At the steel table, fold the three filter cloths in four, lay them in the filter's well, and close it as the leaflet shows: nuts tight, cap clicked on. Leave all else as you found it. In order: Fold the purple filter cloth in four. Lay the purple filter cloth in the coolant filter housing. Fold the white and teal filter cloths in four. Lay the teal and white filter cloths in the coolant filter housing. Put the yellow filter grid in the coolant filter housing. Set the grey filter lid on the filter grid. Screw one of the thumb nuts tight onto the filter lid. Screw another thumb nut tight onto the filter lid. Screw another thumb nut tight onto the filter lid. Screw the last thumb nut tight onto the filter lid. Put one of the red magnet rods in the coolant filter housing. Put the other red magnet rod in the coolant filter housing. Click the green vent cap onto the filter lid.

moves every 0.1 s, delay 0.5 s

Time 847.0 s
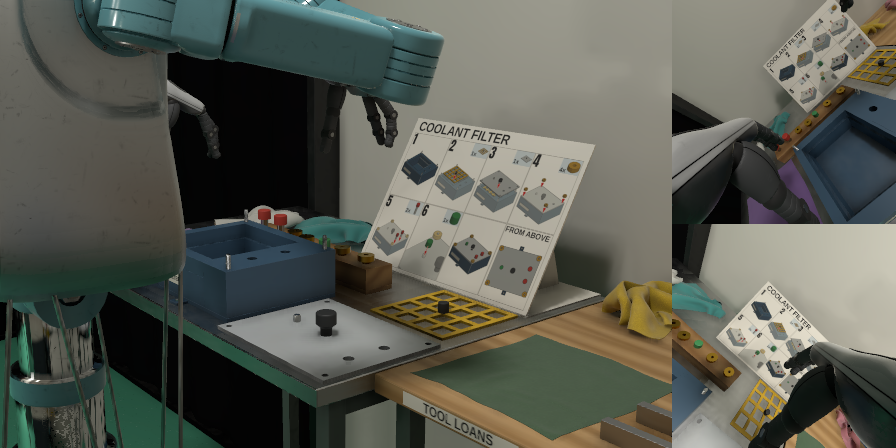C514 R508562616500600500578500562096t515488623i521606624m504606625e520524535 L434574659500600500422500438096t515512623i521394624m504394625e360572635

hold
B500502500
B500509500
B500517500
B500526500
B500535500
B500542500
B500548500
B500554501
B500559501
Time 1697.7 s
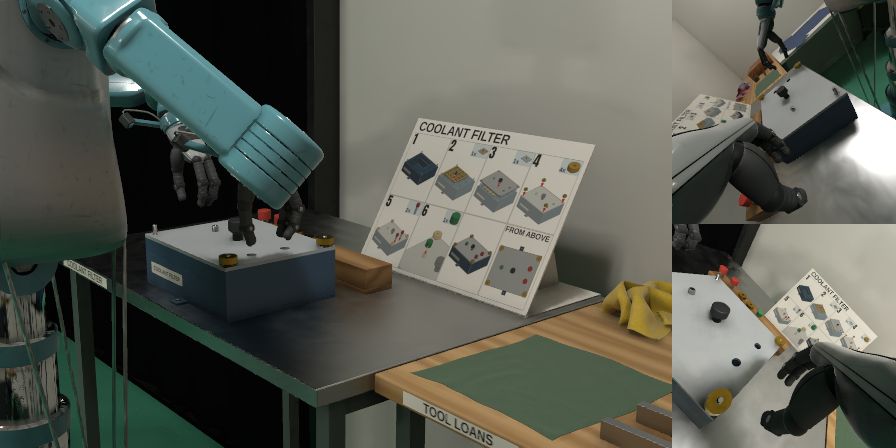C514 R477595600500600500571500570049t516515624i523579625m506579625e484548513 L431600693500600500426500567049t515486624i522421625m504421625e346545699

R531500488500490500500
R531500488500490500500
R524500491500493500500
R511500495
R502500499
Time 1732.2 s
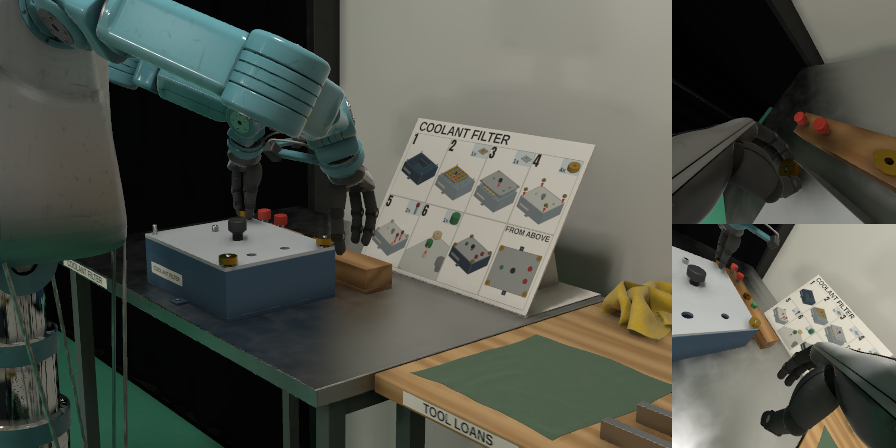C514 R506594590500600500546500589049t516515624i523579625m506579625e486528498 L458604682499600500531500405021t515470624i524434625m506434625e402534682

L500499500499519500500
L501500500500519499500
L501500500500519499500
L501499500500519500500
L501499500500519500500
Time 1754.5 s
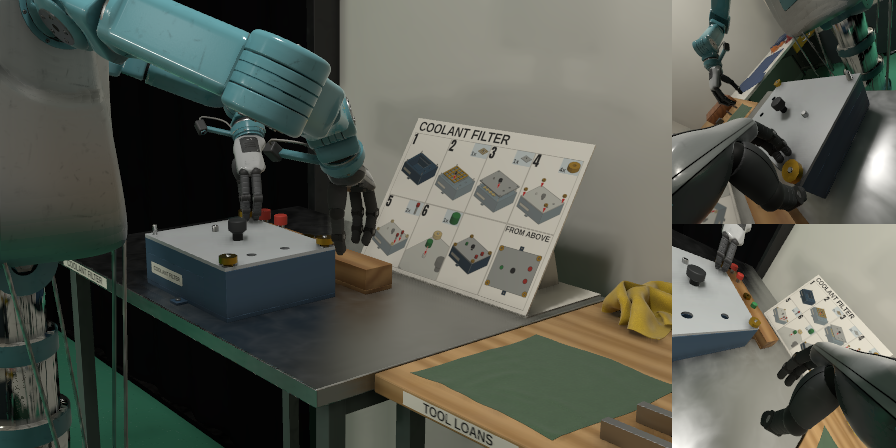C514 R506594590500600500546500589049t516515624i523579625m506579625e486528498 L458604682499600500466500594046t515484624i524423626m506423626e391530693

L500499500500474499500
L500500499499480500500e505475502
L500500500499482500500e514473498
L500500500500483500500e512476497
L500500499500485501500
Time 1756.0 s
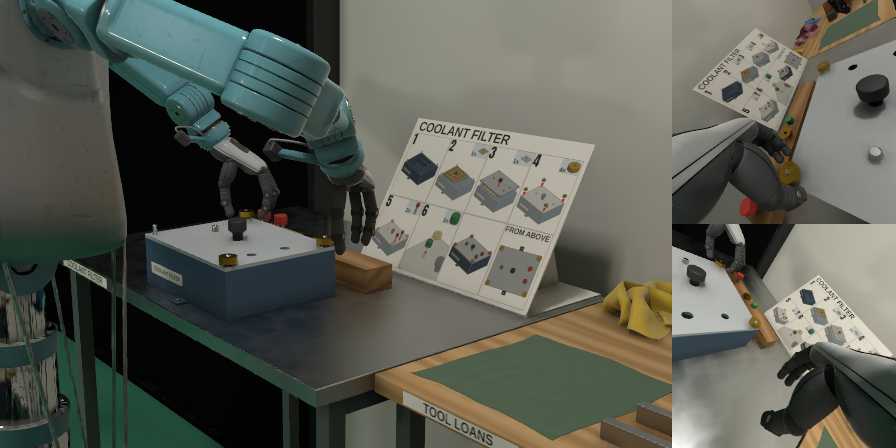C514 R506594590500600500546500589049t516515624i523579625m506579625e486528498 L458604682499600499400499501046t515484624i524423626m506423626e376518704

L500500500500469500500
L501500501500468501500
L500501500500468501500
L500501499501469501500e521510484
L500501499501469501500
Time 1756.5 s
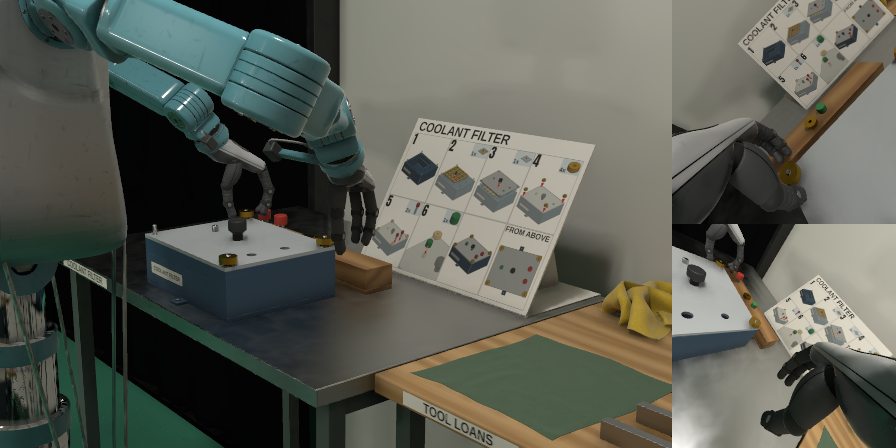C514 R506594590500600500546500589049t516515624i523579625m506579625e486528498 L458604682500600499420500440046t515484624i524423626m506423626e376530701

L500500500500469500500e523504482
L500500500500469500500
L500500500501469501500
L500501499500468501500
L500500500500468500500e519505480
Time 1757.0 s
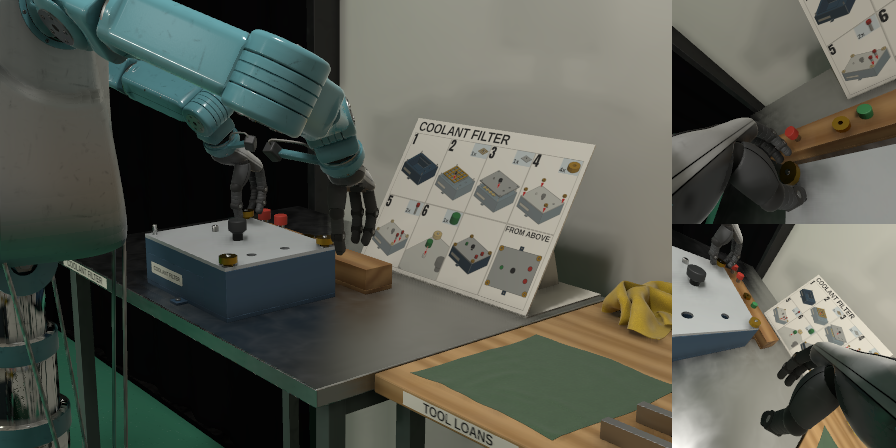C514 R506594590500600500546500589049t516515624i523579625m506579625e486528498 L458604682500600499466499406046t515484624i524423626m506423626e386535694

L500500500501469500500
L500499500501469500500
L500500500500469501500
L500500500500469501500
L500500500500469500500
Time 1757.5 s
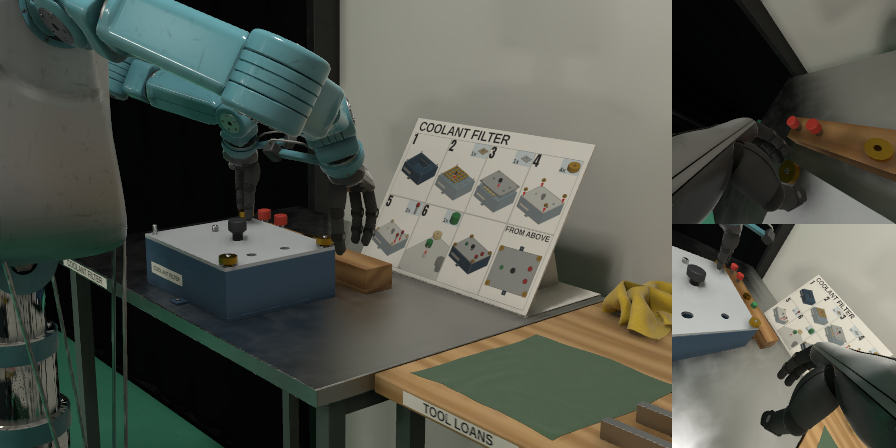C514 R506594590500600500546500589049t516515624i523579625m506579625e486527498 L458604682500600499524499403046t515484624i524423626m506423626e397539684

L500500500501469500500e519489479
L500500500501470500500
L501499500501479500500e516486482
L501501500
L501500501
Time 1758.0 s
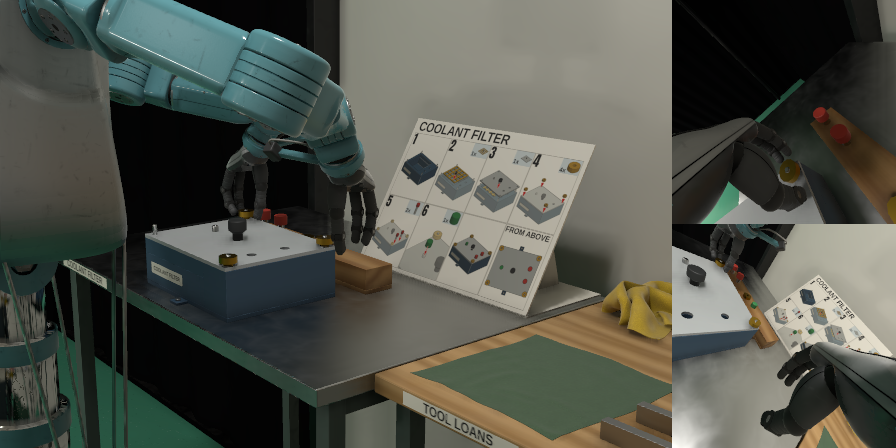C514 R506594590500600500546500589049t516515624i523579625m506579625e486528498 L458604682499600499574500432046t515484624i524423626m506423626e406540672

hold
Lt500498500i500503499m500502499
Lt500493500i500509499m500508499
Lt500488500i500513500m500512500
Lt500488500i500511500m500511500
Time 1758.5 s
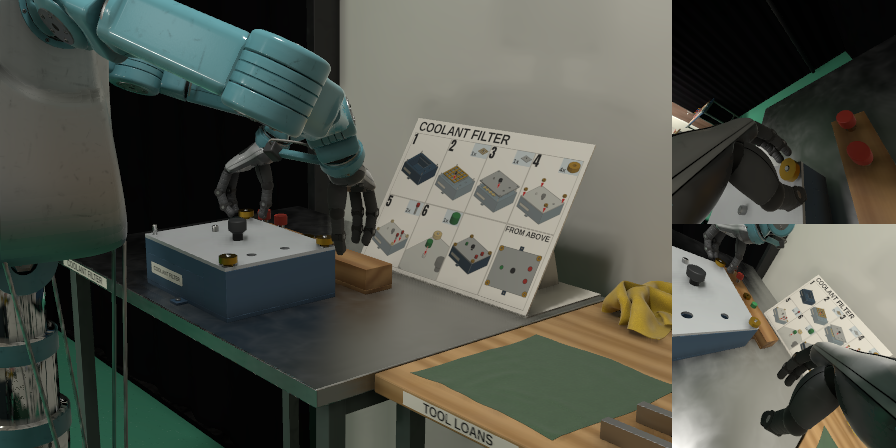C514 R506594590500600500546500589049t516515624i523579625m506579625e486527498 L458604682499600500593500463046t515484624i524423626m506423626e415535663

Lt500491500i500505500m500504500
Lt500497500i500498500m500498500
Lt500498499i499504499m500503499
Lt501489496i499510497m500509497
Lt502481493i498516496m500514495
Lt502477492i498516495m500514494
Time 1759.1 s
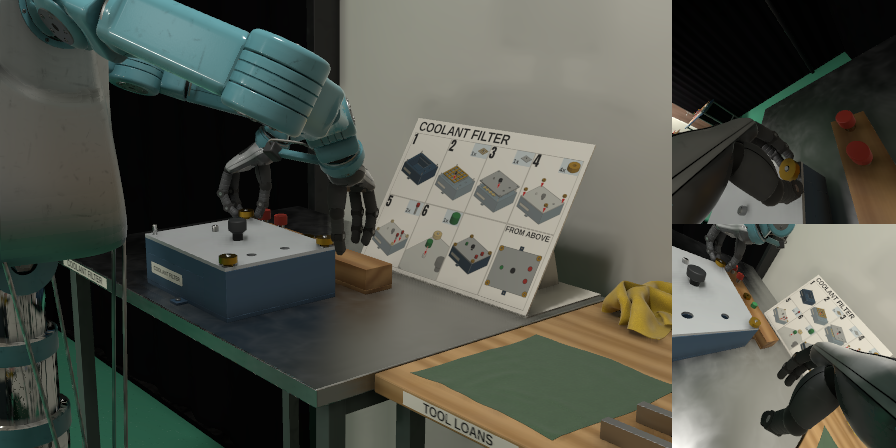C514 R506594590500600500546500589049t516515624i523579625m506579625e486528498 L458604682499600500593501463026t515474624i524433626m506432626e415535663

Lm500513495
hold
hold
L501500500499508500500t502479493i497513496
L502500500499516500500
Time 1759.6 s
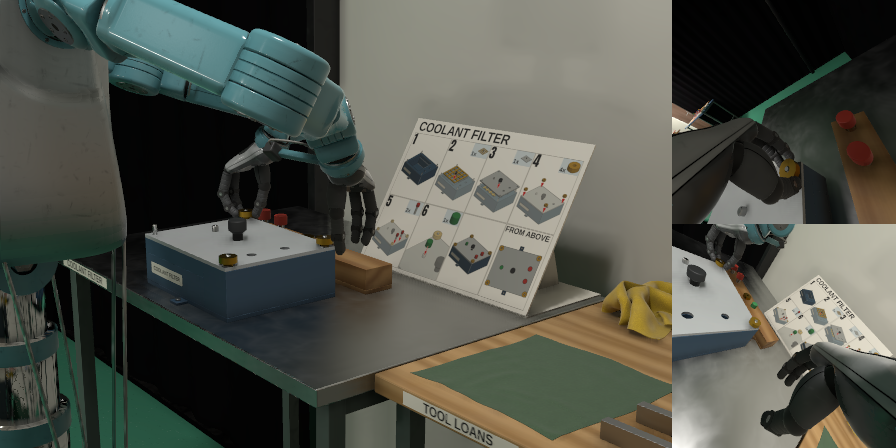C514 R506594590500600500546500589049t516515624i523579625m506579625e486528498 L458604682499600500593501463021t515470624i525435625m506434625e415535663

L501500500500519499500t502481494m499511496
L501500499500519499500i498512496e490500519
L501500499500519500500t502482494
L501500499500519500500
L501500499499520500500
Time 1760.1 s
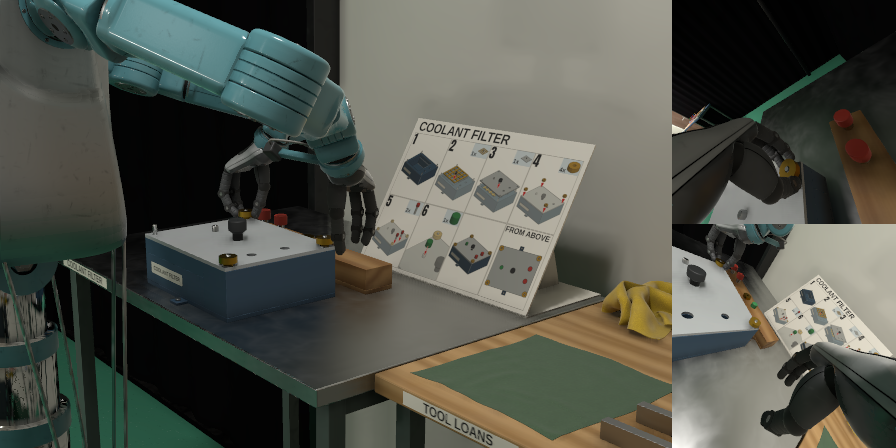C514 R506594590500600500546500589049t516515624i523579625m506579625e486528498 L458604682499600499590501456021t515470624i525435625m507434625e414536664

L501500500499520500500
L501500500500519500500
L501500499500519499500
L501500499500520499500
L501500499500520500500
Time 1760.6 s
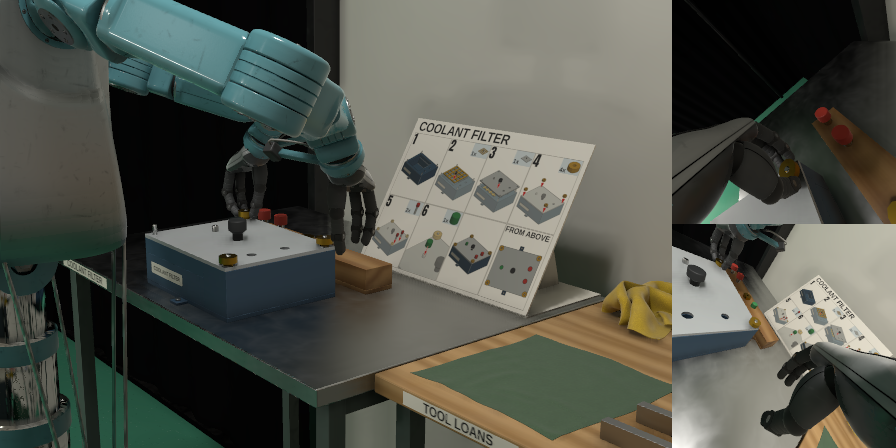C514 R506594590500600500546500589049t516515624i523579625m506579625e486528498 L458604682500600500569500428021t515470624i525435625m506434625e408536673

L501500500500519500500
L501500500499519500500e492492513
L501500500499520500500
L501500499500520500500
L501500499500519500500t503480494
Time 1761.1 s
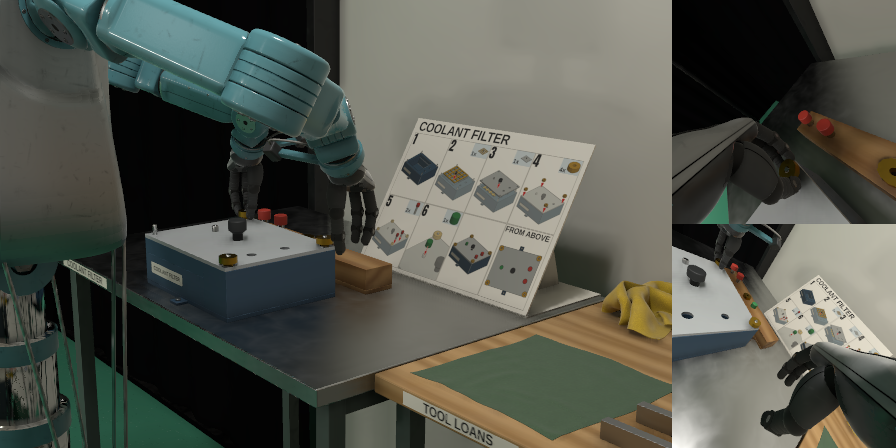C514 R506594590500600500546500589049t516515624i523579625m506579625e486528498 L458604682500600500540500408021t515471624i525435625m506434625e403536680

L501500499499519500500
L501500500499520499500
L501500500500520499500
L501500499500519500500e490491511
L501500499500519500500
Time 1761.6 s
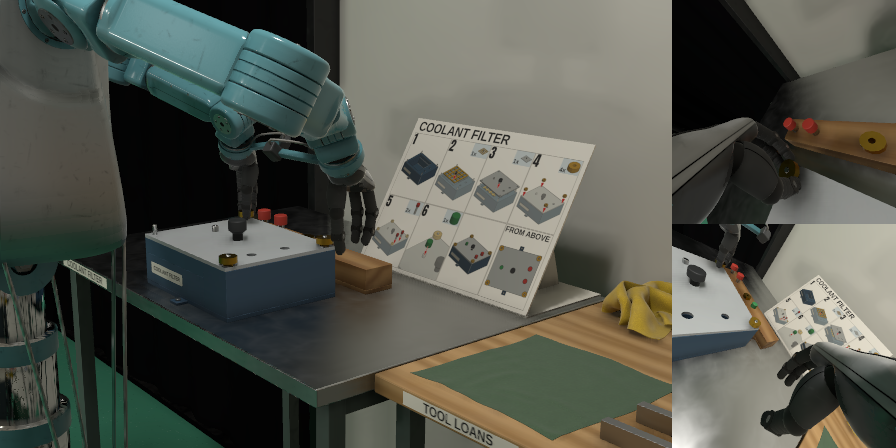C514 R506594590500600500546500589049t516515624i523579625m506579625e486528498 L458604682499600500506500400021t515471624i524436625m506434625e399533686

L501500499500520500500
L501499500499520500500
L501499500499519500500
L501500500500519499500
L501500499500519499500e489491509
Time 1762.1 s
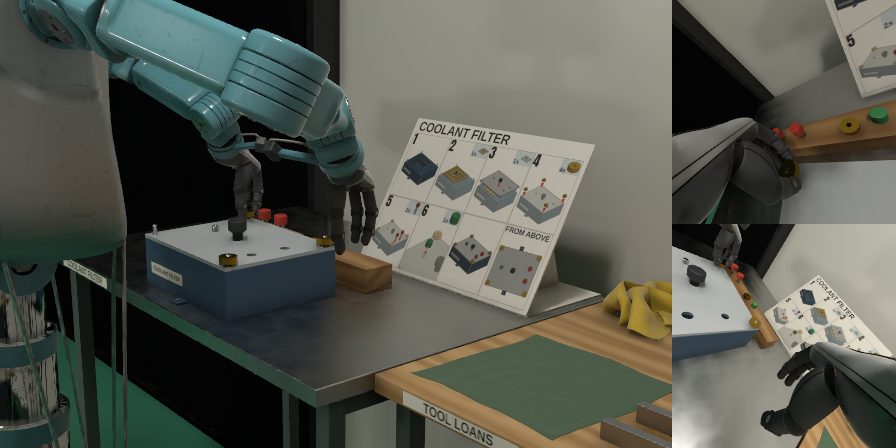C514 R506594590500600500546500589049t516515624i523579625m506579625e486528498 L458604682499600500471500404021t515471624i524436625m506434625e393530692

L501499500500519500500t502481494i498510497m500509497
L501500500500520500500
L501500500500518499500
L501499500500511499500
L501499500499505500500
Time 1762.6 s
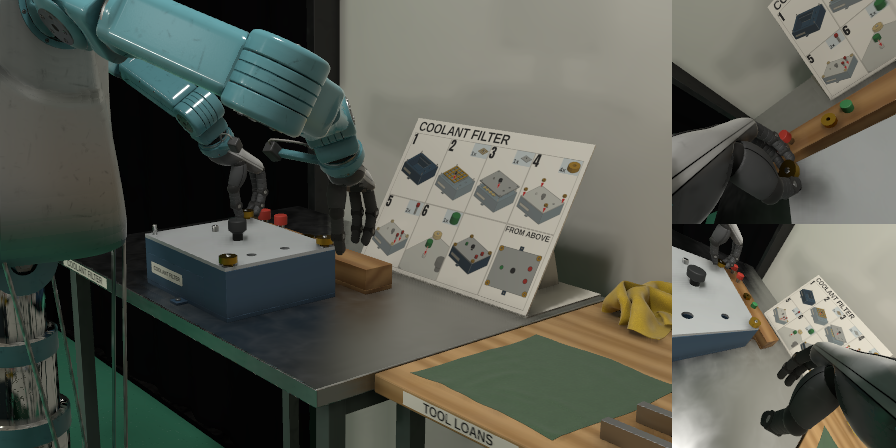C514 R506594590500600500546500589049t516515624i523579625m506579625e486528498 L458604682500600500440500420021t515471624i524436625m506435625e387527697

hold
L501500500500500500500
L501500500500501500500
L501500500500507500500
L501500500500514499500
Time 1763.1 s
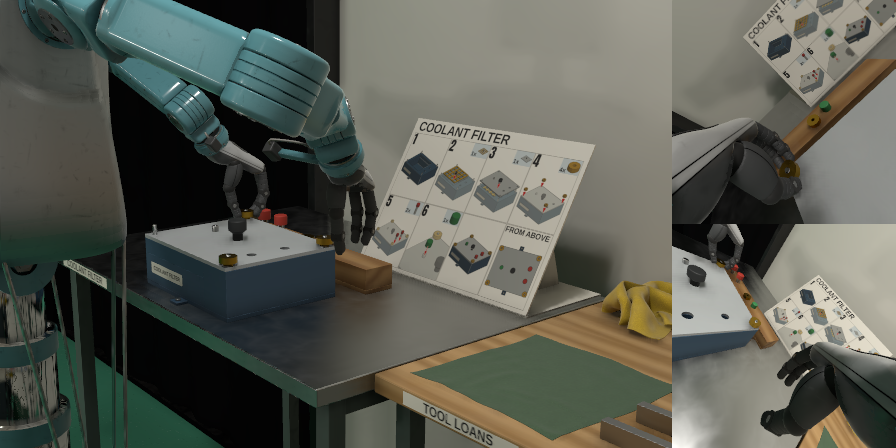C514 R506594590500600500546500589049t516515624i523579625m506579625e486528498 L458604682500600500421500439021t515472624i524436625m505435625e382524701

L501499500500519499500e493491505
L501499500500520500500
L501500500500519500500
L501499500500519500500
L501499500500519500500t502481494i498509498m501507497
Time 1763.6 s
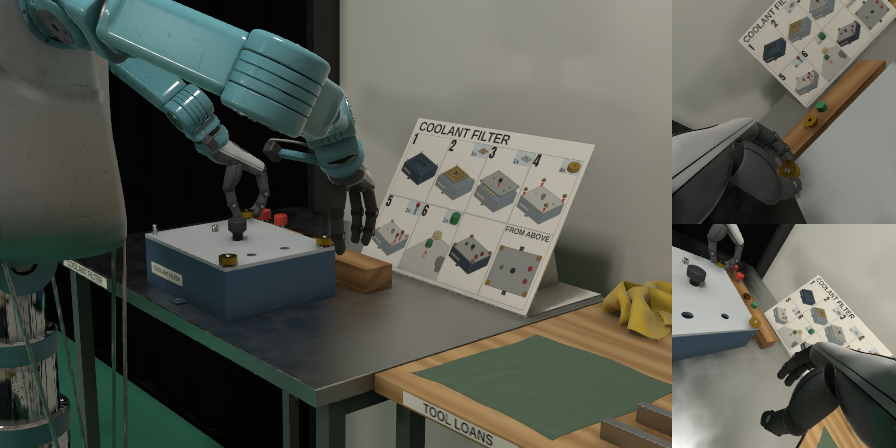C514 R506594590500600500546500589049t516515624i523579625m506579625e486528498 L458604682499600499416499446021t515472624i524436625m505435625e381523701

L501500500499519500500e503486501
L501500500499519500500
L501500499500519500500
L501500499500519500500t501482494i499509497e509485497
L501500499499519500500t501482495
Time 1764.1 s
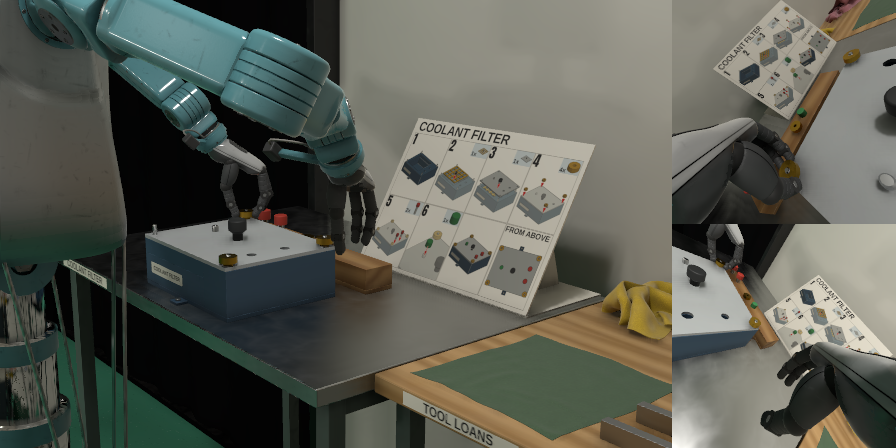C514 R506594590500600500546500589049t516515624i523579625m506579625e486528498 L458604682499600500403499475021t515472624i524436625m505435625e378518703

L501500499499514500500m500506498e519478491
L502500500501509499500i499508498m500507498e514488493
L502500500501507499500e496507502
L501499500500507500500e486518507
L501500500499507500500
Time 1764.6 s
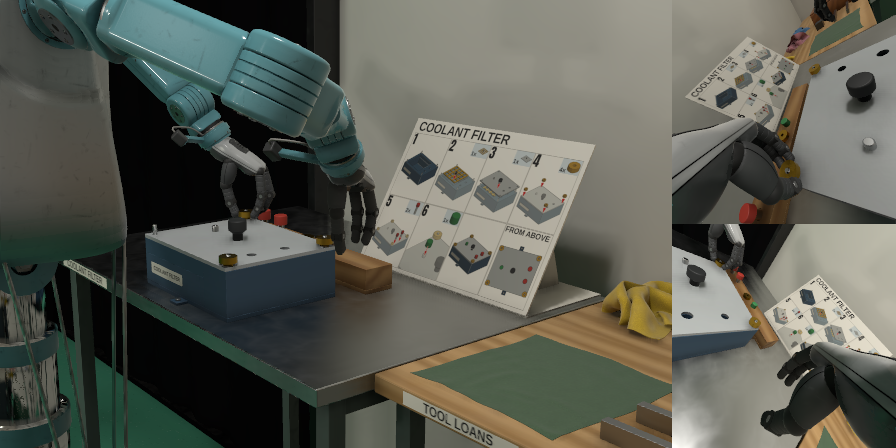C514 R506594590500600500546500589049t516515624i523579625m506579625e486528498 L458604682499600499401499513021t515472624i524436625m506435625e381511703

L501500500500510500500t501483495i498507498m500505498
L501500500500515500500t500484495i498506498m500504498
L501500500499518500500t500485496
L501499500499519500500
L501499500500519500500t500483495i499507498
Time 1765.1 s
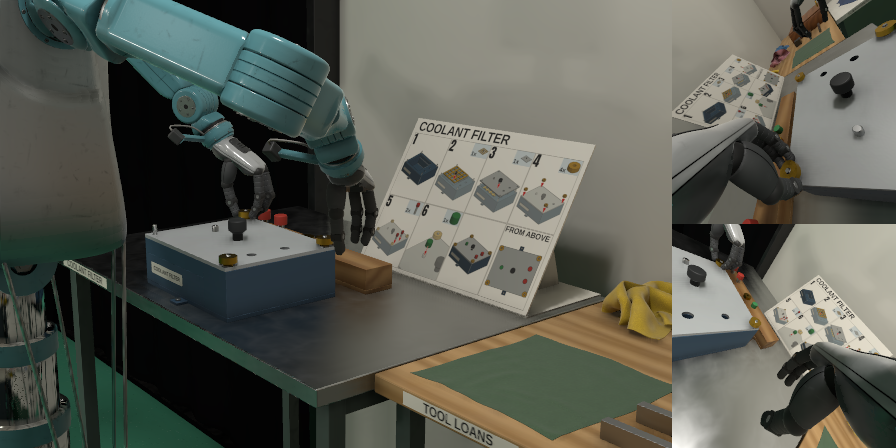C514 R506594590500600500546500589049t516515624i523579625m506579625e486528498 L458604682500600500404500530021t516473624i524437626m507436625e383509702

L501500500500519499500t500482494m500505498
L501500500499519499500t500481494i499508497
L502499500499520500500m499506498
L502499500500520500500t500481494i498509497m499507497
L502499499500519500500t500479493i498510497m499508497
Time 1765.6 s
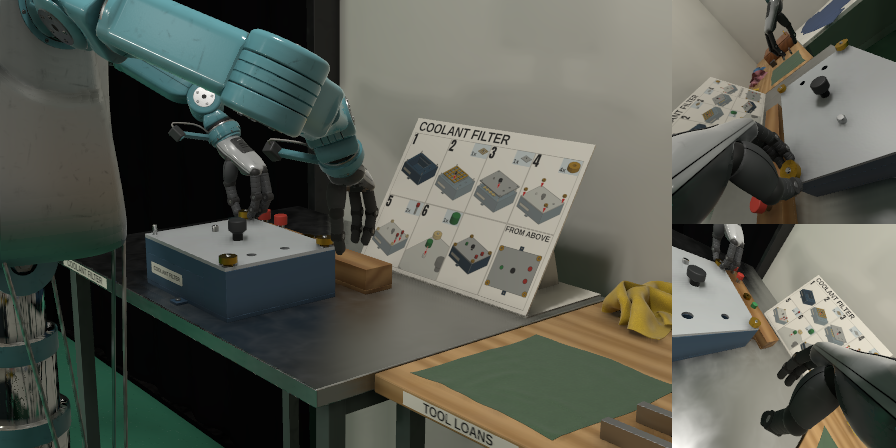C514 R506594590500600500546500589049t516515624i523579625m506579625e486528498 L458604682499600500417500556022t516473624i524436626m507435625e377521703

L502499500500519500500t500478493i498511497m500508497
L502499500500519500500
L502499500500519500500e521501488
L502499499500519500500
L502499499500520500500t499480493
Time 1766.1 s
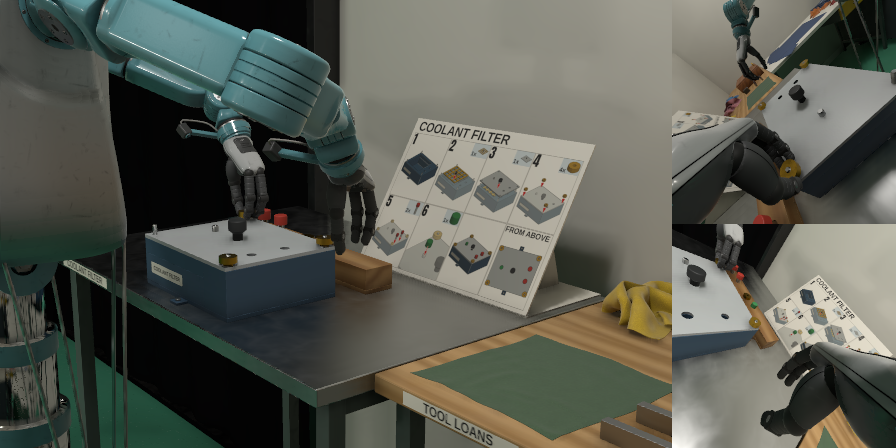C514 R506594590500600500546500589049t516515624i523579625m506579625e486528498 L458604682500600500439500579021t516472624i524436625m506435625e381528700

L502499499500520500500
L502499499500515500500t499481494i498511497m500507498
hold
L502499499500502500500t498482495i498510497
Lt498483495m500507497
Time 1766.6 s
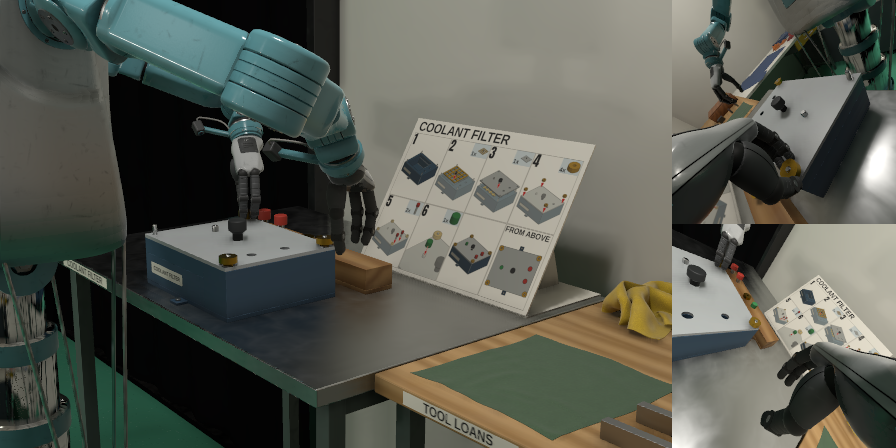C514 R506594590500600500546500589049t516515624i523579625m506579625e486528498 L458604682500600500469500595021t517471624i524435626m506435625e390530694

Lm500506497
Lt499491498i499505499m500503499
Lt500499500i500500501m500500501
Lt500501500i500499500m500499500
Lt500501500i500498500m500498500
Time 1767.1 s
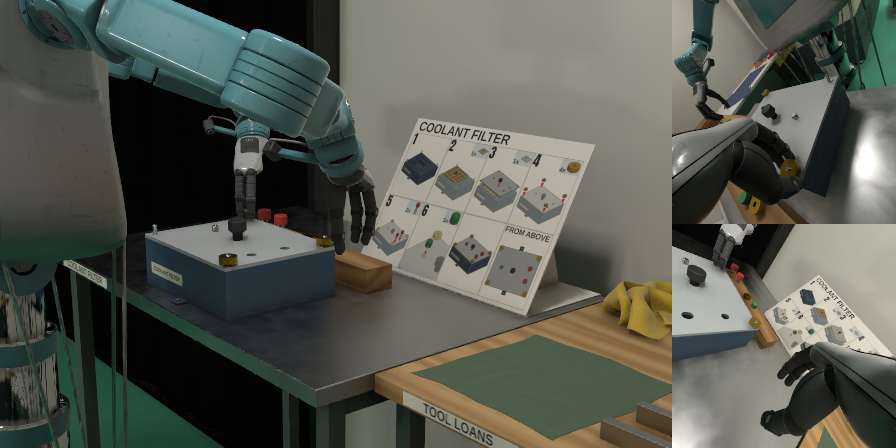C514 R506594590500600500546500589049t516515624i523579625m506579625e486528498 L458604682500600500489500599021t517471624i524435626m506435625e397531689

Lt499502499i500498499m500498499
Lt499502499i500498499m500497500
Lt499508500i499491499m500492500
Lt499510500i499490500m500490500
Lt499507500
Li500497500
Lm500499500
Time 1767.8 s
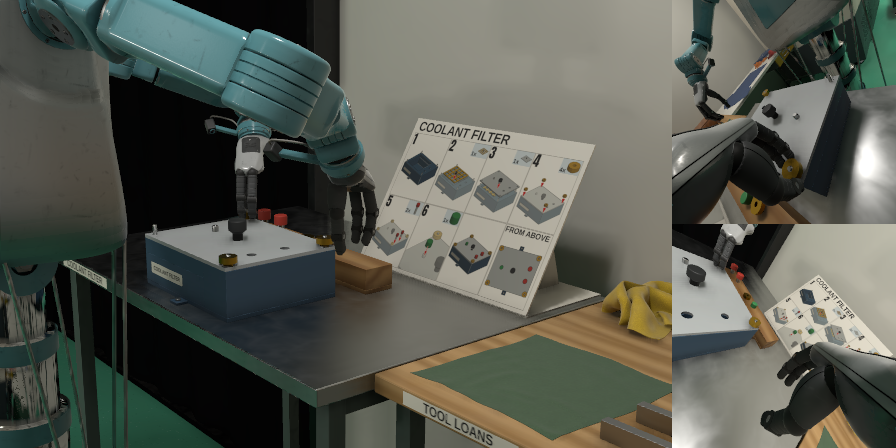C514 R506594590500600500546500589049t516515624i523579625m506579625e486528498 L458604682500600500489500599027t517475624i525432626m506433625e397531689

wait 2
Lt500500501
L500499500500493500500
L500499500500481500500
L500500501500472500500e471494523
L500500500499468500500
L500500500499468500500
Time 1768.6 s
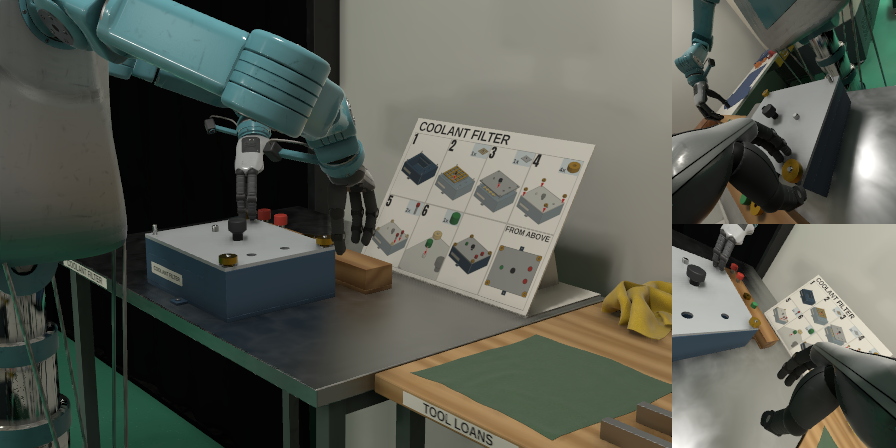C514 R506594590500600500546500589049t516515624i523579625m506579625e486528498 L458604682500600500489500599046t515484624i524423625m507423625e397531689

L499500500500468500500
L499500500500468500500e479487513
L500500500500468500500
L500500500500472500500
L500500499500477499500e501476505
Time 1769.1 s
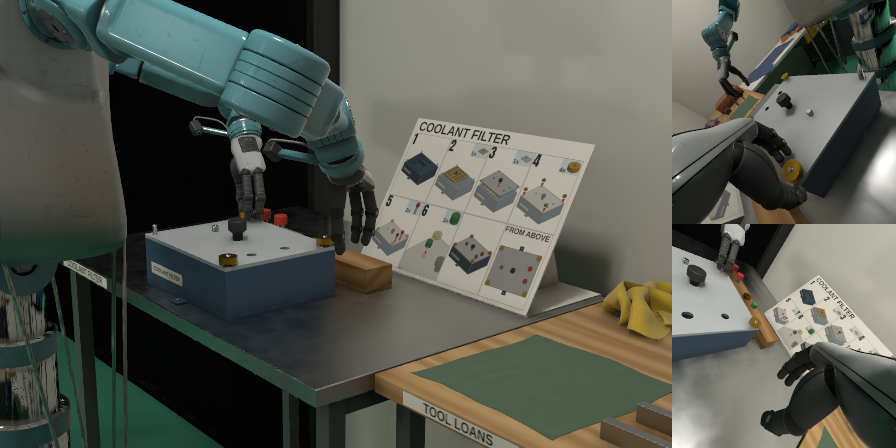C514 R506594590500600500546500589049t516515624i523579625m506579625e486528498 L458604682499600500461500592046t515484625i524423625m507423625e387529697

L500500500500481500500
L500499500499482500500
L500499499499483500500e509482498
L500500498499484500500
L500501499500484501500e486519504
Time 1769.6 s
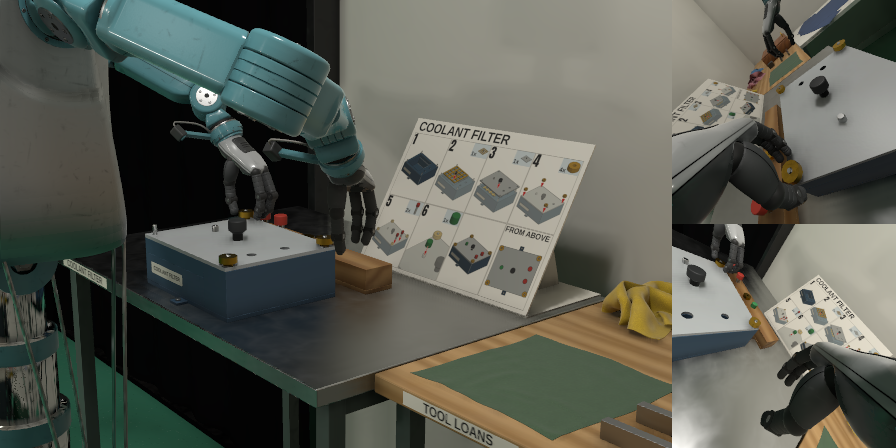C514 R506594590500600500546500589049t516515624i523579625m506579625e486527498 L458604682499600500414499551046t515484625i524423625m507423625e377521703

L500500501500484500500
L500500502500479500500
L501500501501473500500
L501500501501469500500
L501499501501468499500
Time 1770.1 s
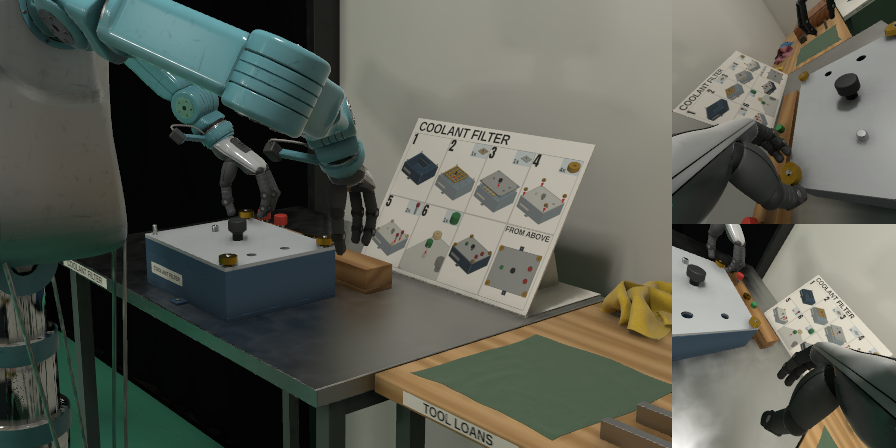C514 R507594589500600500546500589049t516515624i523579625m506579625e486528498 L458604681500600499402500521046t515484625i524423625m507423625e380512703

L500499500500468500500e508515493
L500500500500468500500
L501501500500468500500
L500501499500468500500e519511487
L500500499501469501500
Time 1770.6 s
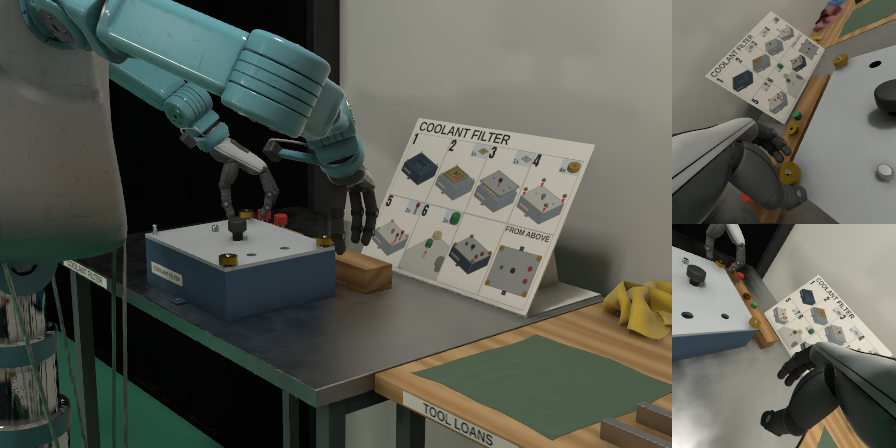C514 R506594590500600500546500589049t516515624i523579625m506579625e486528498 L458604682499600499401499484046t515484625i524423625m507423625e374525703

L500500500501469501500
L500501500500469500500
L500500500500468500500e521509483
L500500500501468501500e524503483
L500500499501469501500
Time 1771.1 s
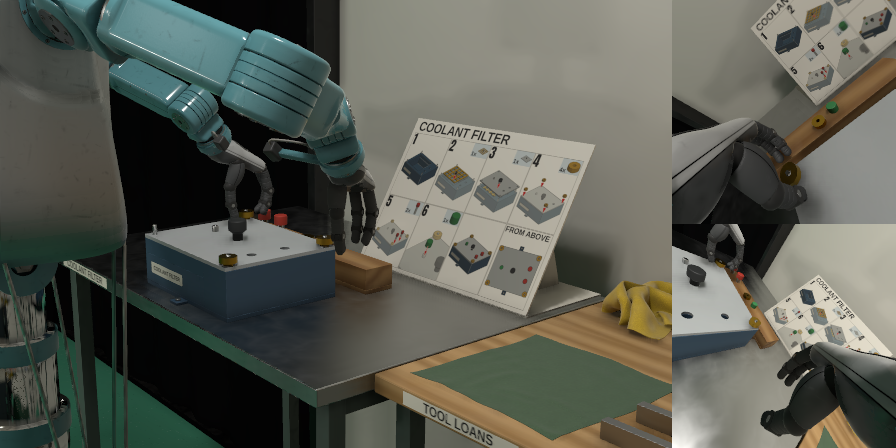C514 R506594590500600500546500589049t516515624i523579625m506579625e486528498 L458604682500600499431499428046t515484625i524423625m507423625e380532699

L500500499500469501500
L500500500500469500500
L500500500501469500500e518504479
L500500500501469501500
L501500500500469501500
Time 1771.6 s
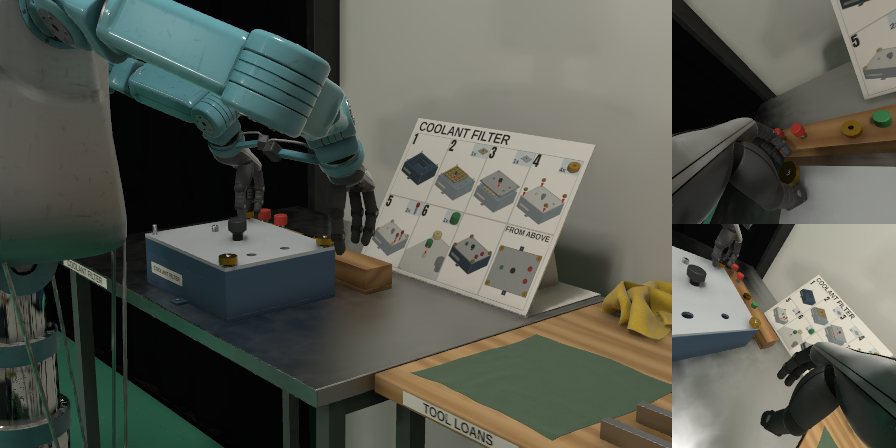C514 R506594590500600500546500589049t516515624i523579625m506579625e486528498 L458604682500600499483499401046t515484625i524423625m507423625e391537690

L500501500500469500500
L500500500500469500500
L500500500501469500500
L500500500501469500500e520489479
L500500500500469500500
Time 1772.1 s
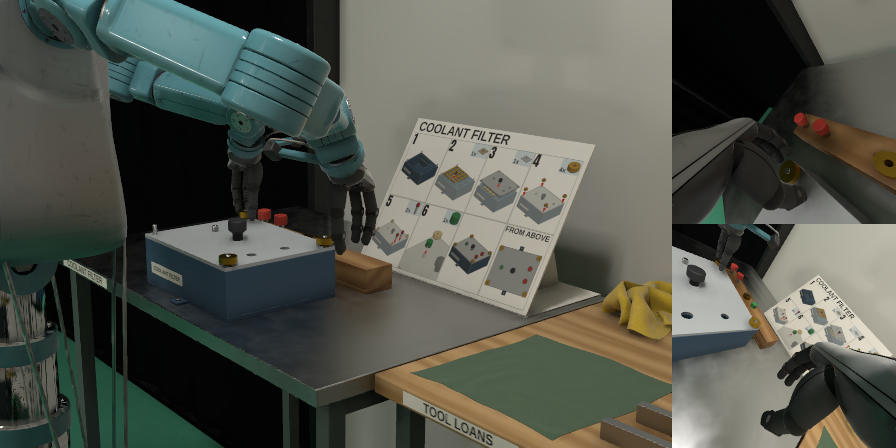C514 R506594590500600500546500589049t516515624i523579625m506579625e486527498 L458604682500600500540500408046t515484625i524423625m507423625e401540679

L501499501500479500500e517485482
L501501500500492500500
hold
hold
Lt500498500i500502500m500502500
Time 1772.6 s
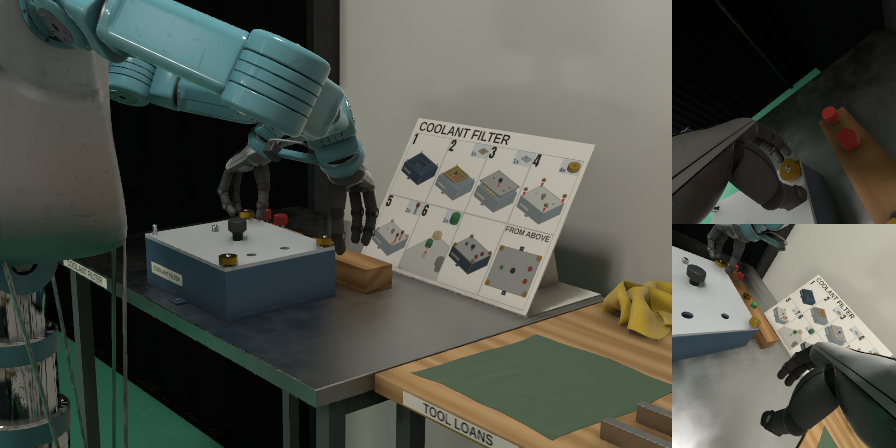C514 R506594590500600500546500589049t516515624i523579625m506579625e486528498 L458604682500600499584500446046t515484625i524423625m507423625e410539668

Lt500492500i500507500m500507500
Lt500488500i500512500m500512500
Lt500488500i500512500m500512500
Lt500494498i499502499m500502499
L501500500500500500500t501487496i499504498m500505497
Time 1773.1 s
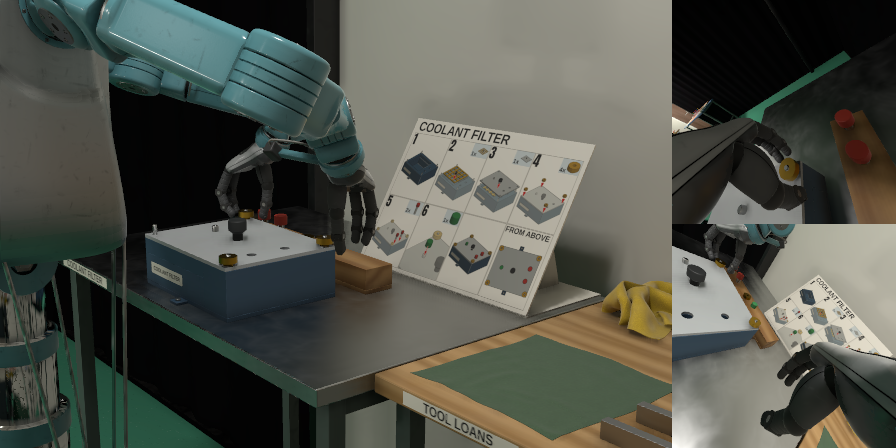C514 R506594590500600500546500589049t516515624i523579625m506579625e486528498 L459604682500600499593500462046t515484625i524423625m507423625e415535663

Lt502478491i498509496m499510494
Lt503474490i498513496m499514495
Lt502479493
Lt501484495i499511498m500512497
hold
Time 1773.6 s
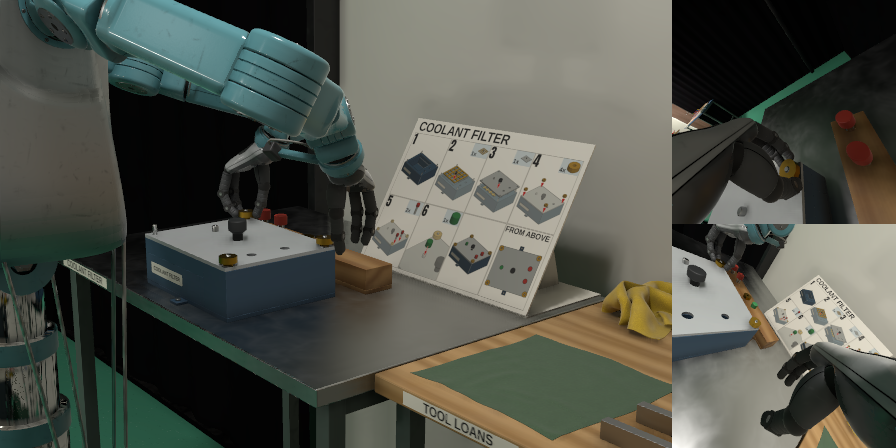C514 R506594590500600500546500589049t516515624i523579625m506579625e486528498 L458604682500600499593500462025t516472624i524432625m507431625e415535663

Lt501481493i499511497
Lt502478492i498512496m500513495
Lt503473489i498515495m500515493
L501500499500507500500
L501500499500515500500
L501499500500519500500t502474489m499515494
L501499500500519499500
L501500500500520499500e490499519
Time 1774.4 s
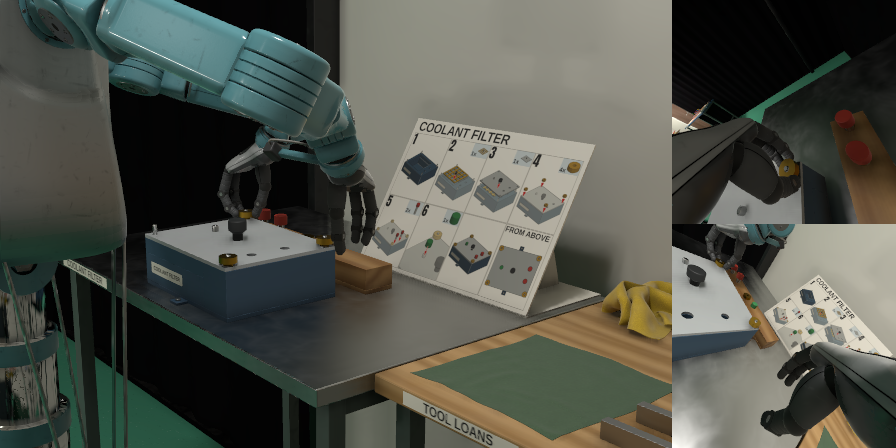C514 R506594590500600500546500589049t516515624i523579625m506579625e486527498 L458604682500600499593500462021t516469623i524434625m506432625e415535662

L500500500500520500500t503475490i497513496
L500499500500520500500
L501499500499520500500t502477491m500514495
L501499500499520500500t501484495i498509498m501510497
L500499500500520500500t501482494i498510497m500511496
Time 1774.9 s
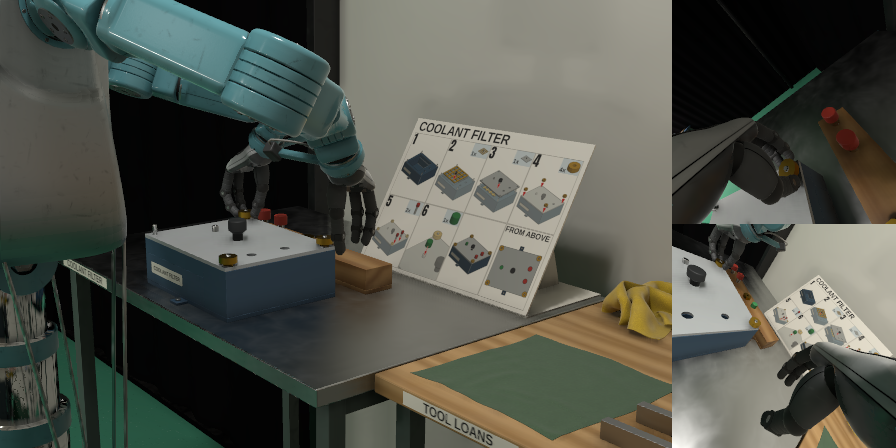C514 R506594590500600500546500589049t516515624i523579625m506579625e486527498 L458604682500600500579500439020t515469623i525434625m506432625e410537669

L500500500500520500500t502478492i498512496m500513495
L501500500500520500500t502478492
L501499500500519500500t501483494i499509497m500510496
L500499500500519499500t501482494e491492514
L500499500499520499500t502478492i499511497m500512495
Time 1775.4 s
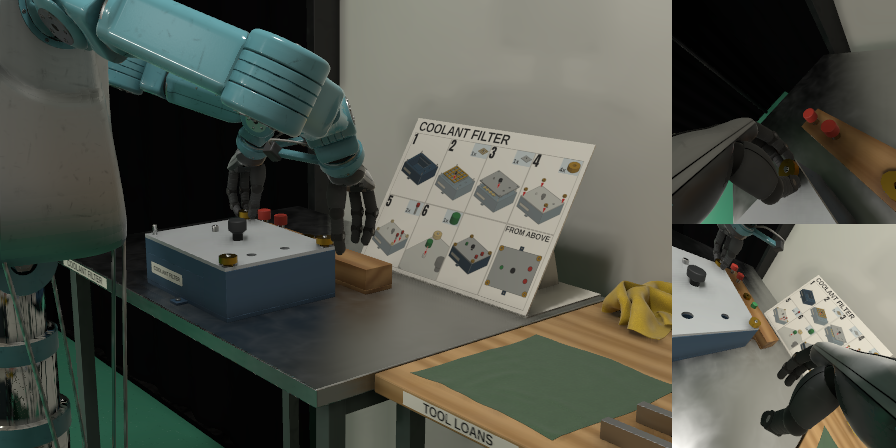C514 R506594590500600500546500589049t516515624i523579625m506579625e486528498 L458604682499600499554500416021t515469623i524434625m506432625e405536677

L501500500499520500500t503474490i498513496m500514495
L501499500500519500500t503473489m500514494
L501499500500519500500t503471488i498516495m500517494
L501499500500520500500
L501499500500520500500i498515495m500516494
